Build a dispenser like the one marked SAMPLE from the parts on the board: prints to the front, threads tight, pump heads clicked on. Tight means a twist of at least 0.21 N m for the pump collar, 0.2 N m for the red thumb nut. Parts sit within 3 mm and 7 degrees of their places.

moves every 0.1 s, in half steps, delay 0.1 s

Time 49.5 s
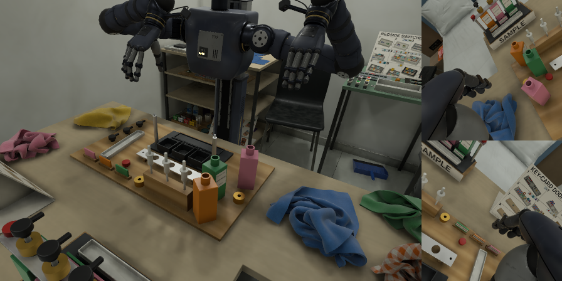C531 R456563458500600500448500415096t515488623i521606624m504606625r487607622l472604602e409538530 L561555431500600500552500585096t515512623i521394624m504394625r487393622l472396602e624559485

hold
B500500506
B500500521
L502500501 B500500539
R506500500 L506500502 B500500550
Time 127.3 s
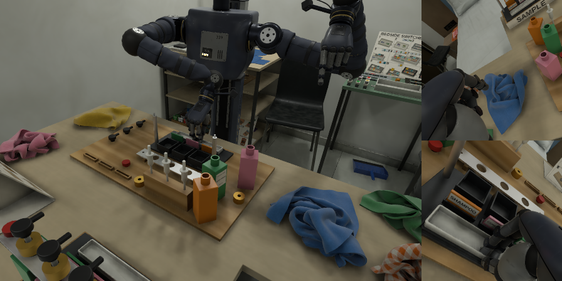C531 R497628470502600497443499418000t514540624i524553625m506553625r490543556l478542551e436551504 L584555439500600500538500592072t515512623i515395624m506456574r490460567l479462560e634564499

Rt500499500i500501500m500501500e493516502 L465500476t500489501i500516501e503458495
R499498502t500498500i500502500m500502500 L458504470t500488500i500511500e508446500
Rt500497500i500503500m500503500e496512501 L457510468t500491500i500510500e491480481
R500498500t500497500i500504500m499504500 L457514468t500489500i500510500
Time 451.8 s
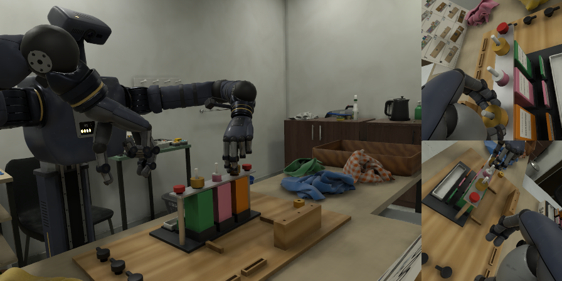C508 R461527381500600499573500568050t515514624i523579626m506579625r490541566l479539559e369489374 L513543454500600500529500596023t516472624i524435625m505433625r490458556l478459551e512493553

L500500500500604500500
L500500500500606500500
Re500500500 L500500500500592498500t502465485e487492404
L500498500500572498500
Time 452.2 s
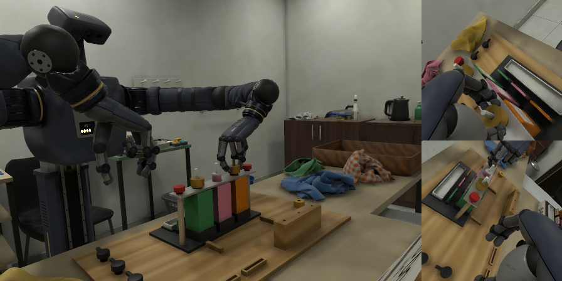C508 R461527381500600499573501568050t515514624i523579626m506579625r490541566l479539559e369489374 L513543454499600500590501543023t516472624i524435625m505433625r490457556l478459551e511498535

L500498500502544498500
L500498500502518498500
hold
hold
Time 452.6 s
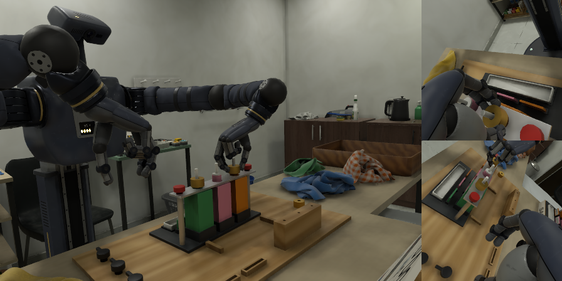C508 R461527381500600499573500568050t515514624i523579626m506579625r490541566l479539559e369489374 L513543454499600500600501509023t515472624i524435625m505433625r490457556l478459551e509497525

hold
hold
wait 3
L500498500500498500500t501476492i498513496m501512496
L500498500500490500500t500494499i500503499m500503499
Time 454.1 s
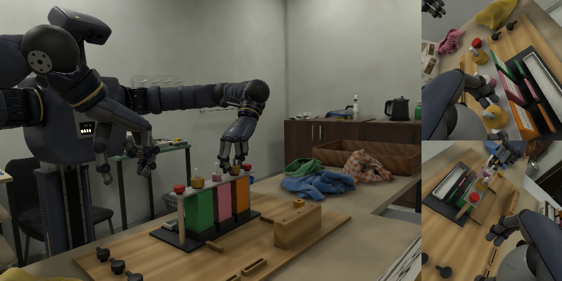C508 R461527381500600499573500568050t515514624i523579626m506579625r490541566l479539559e369489374 L513543454500600501555499583042t515482624i524425626m505425625r490458559l478459553e512494549

L498500498498416500500r500500504l500500503e488418528
L498498500498424500500r500500502l500500502
L500500500500428500500r500500502e488442500
L500500500500428500500r500500502l501500501
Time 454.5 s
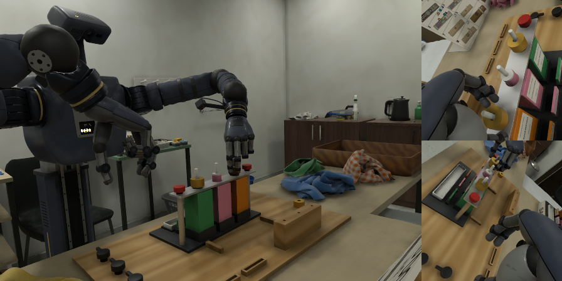C508 R461527381500600499573500568050t515514624i523579626m506579625r490541566l479539559e369489374 L513543454500600500496500600042t515482624i524425626m506425625r490459564l478460558e510480556

L500500498500428500500l501500501
L500500498500426500500r500501501
L502498498500416500500l500501501e495476450
L502500498500404500500
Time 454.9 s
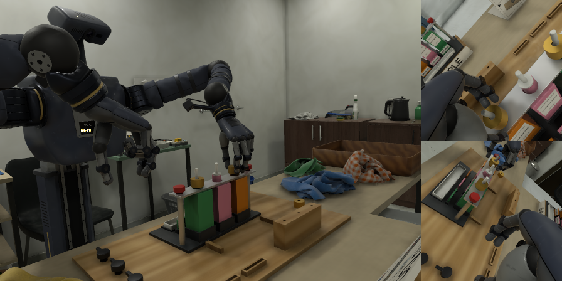C508 R461527381500600499573500568050t515514624i523579626m506579625r490541566l479539559e369489374 L513543454500600500446500584042t515482624i524425626m506425625r490459566l479460559e508473552

L502500498500396500500e489478412
L502500498502394500500
L502498500502392500500
L500500500502394500500e479500402
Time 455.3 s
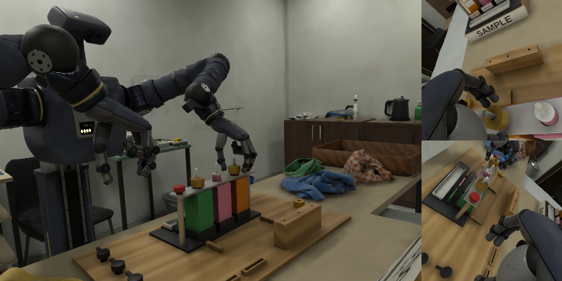C508 R461527381500600499573501568050t515514624i523579626m506579625r490541566l479539559e369489374 L513543453500600499407500536042t515482624i524425626m506425625r490460566l479461560e506469536

L498500500502408500500
L498500500502428500500
L498502502502456500500
L500502502502482500500
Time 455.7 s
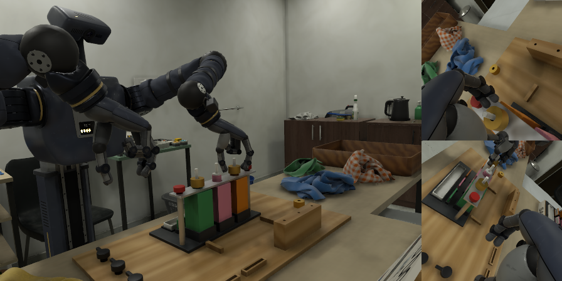C508 R461527381500600499573500568050t515514624i523579626m506579625r490541566l479539559e369489374 L513543453500600499407500462042t515482624i524425626m506425625r490460566l479461560e503470520

hold
hold
hold
hold
hold
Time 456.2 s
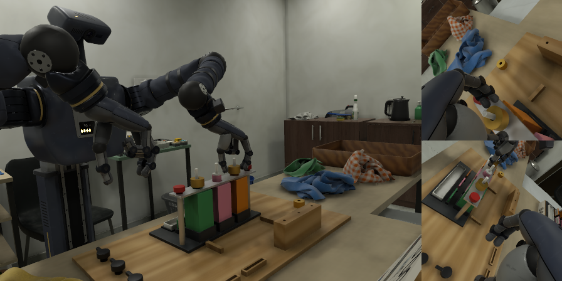C508 R461527381500600499573500568050t515514624i523579626m506579625r490541566l479539559e369489374 L513543453501600500411501455042t515482624i524425626m506425625r490460566l479461560e502471518

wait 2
L498502500t500495500i500506500m500505500
L498502500500504502500
Lt500495500i500506500m500505500
L500498500498504500500t500496500i500506500m500505500
L500500500498506500500t500496500i500506500m500505500
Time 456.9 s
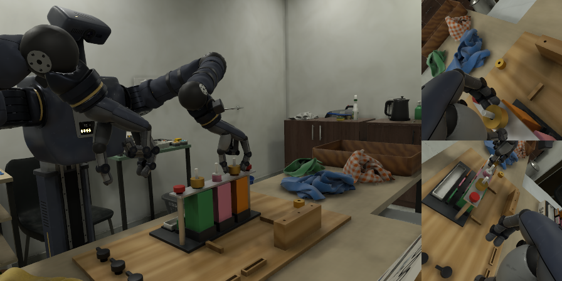C508 R461527381500600499573500568050t515514624i523579626m506579625r490541566l479539559e369489374 L513543453500600500410500456032t515477624i524431626m506430625r490460566l479461560e502471518

L500500500500506500500t500499500i500501500m500505500
L500500500500504500500t500494499i499504499m500503499
L500500500500508500500t502478494i498511496m500509496r500500498l500499498
L500500500500522500500t503466487i497518494m499515493r500500497l501500497e502490514
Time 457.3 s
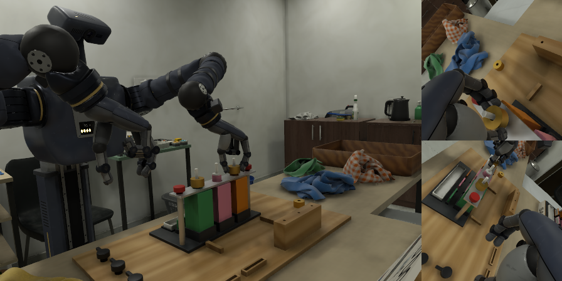C508 R461527381500600499573500568050t515514624i523579626m506579625r490541566l479539559e369489374 L513543453500600500408500460028t515476625i524434626m506433626r490460566l479461560e503471519

L500500500500542500500t502472491i498514496m499512495r500500497l501499497
L498500502500568500500t502473491i498514496r500500497l501499497
L498500502500590500500i498515495m500512495r500500497e517494578
L498500502500600500500t502473490m501513495r500500497l500500498
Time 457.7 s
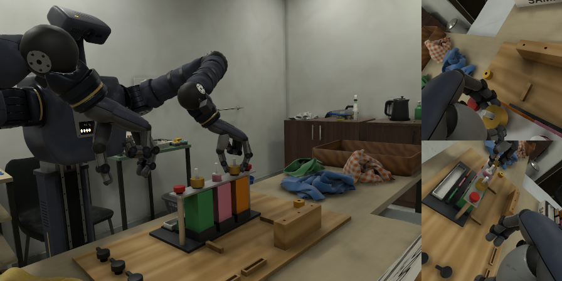C508 R461527381500600500573500568050t515514624i523579626m506579625r490541566l479539559e369489374 L513544453500600500401500489024t516474624i524434626m505434625r490460562l479460556e504469525

L498500502498602500500t502469488i498517494m501515494r500500497l500500498e517512596
L498500502498604500500t502466486i497519493m500516493l500500498
L498500502498602500500t502464484i497520492m499517492r500499498l500499498e507518582
L500500500498592502500r500499498l500499498
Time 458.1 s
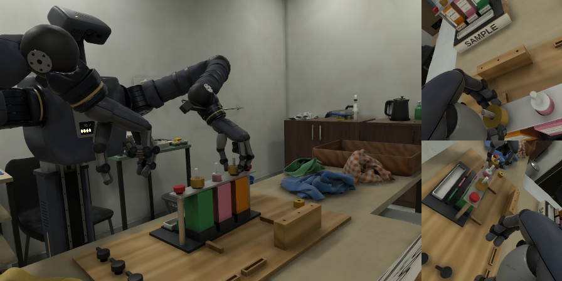C508 R461527381500600499573500568050t515514624i523579626m506579625r490541566l479539559e369489374 L513544453500600500420500560024t516473624i524435625m506434625r490460559l479460553e508471544

L500498500498580502500t502465485i497520493
L500498500500574500500
L500498500500570500500i497519493r499499499l500499499
L500500500498570500500t501473490i498515495m501513495e510548514
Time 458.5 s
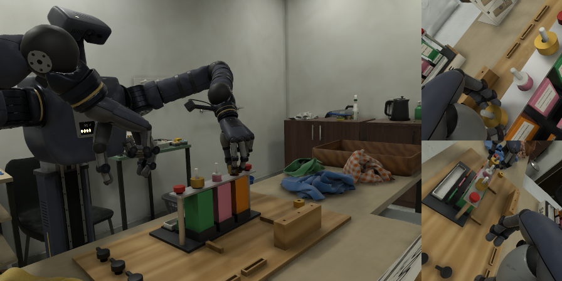C508 R461527381500600499573500568050t515514624i523579626m506579625r490541566l479539559e369489374 L513544454500600500469500595023t516473624i524435625m505434625r490459557l478459551e508475554

L500500500498572500500t500475491i498514495m501512495r500499499e514574508
L500498500500578500500t500474491r500498499e516598486
L500500502500584500500t500475491i497514496e512592468
L500500502500592500500t501473490i497515495
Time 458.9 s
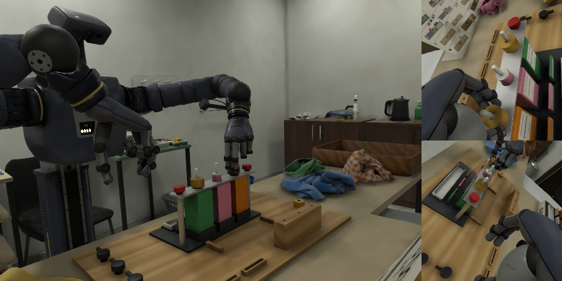C508 R461527382500600499573500568050t515514624i523579626m506579625r490541566l479539559e369489374 L513544454500600500521500598024t515474624i525435625m506434625r490458556l478458551e511489555

L500498500500600500500m499513495
L500498500500604500500t501471489m499514494
L500500500500602500500t502468487i497518494m500516493
L500498500500588500500t503464485i497520493m500518492e489490408
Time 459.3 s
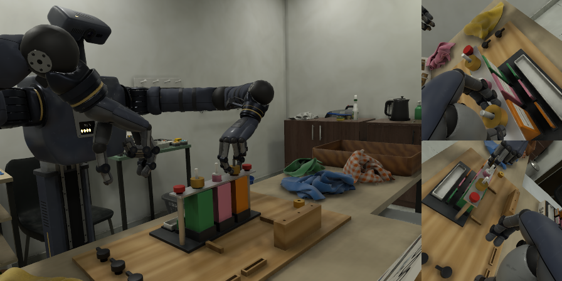C508 R461527381500600499573501568050t515514624i523579626m506579625r490541566l479539559e369489374 L513544454500600500580500560024t515473624i524435625m505434625r490457555l478458551e512499541

L500498500500570498500
L500498500500542498500
hold
hold
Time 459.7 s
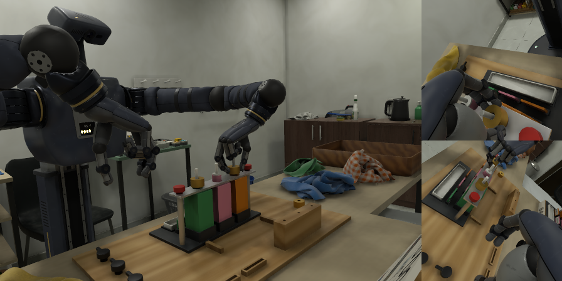C508 R461527381500600499573500568050t515514624i523579626m506579625r490541566l479539559e369489374 L513544454499600499599501514023t515473624i525436625m505434625r490457555l478458551e509498526

Lt502469488i497516494m500514494
Lt501478493i497511496m500510496
L500498500500498498500t500491498i499505499m500504499
L500498500500492500500t500501500i501500500m500499500
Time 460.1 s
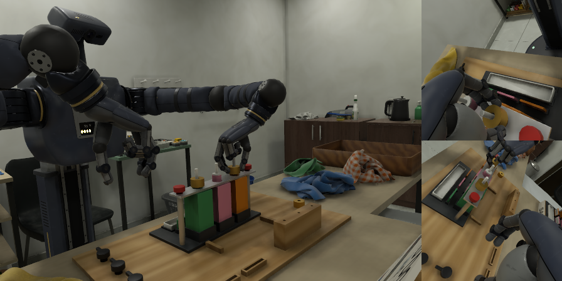C508 R461527381500600499573500568050t515514624i523579626m506579625r490541566l479539559e369489374 L513544454500600500599500513024t515474624i524435625m505434625r490457555l478458551e509498525

L500498500500478500500t500501500i501499500m500499500e506494522
L500500500500462500500t500502500i500497500m500497500
L500500502500436500500t500503500i499496500m500496500
L500500502500412500500t500507500i500490500m500492500r500502504l500502503e513498590
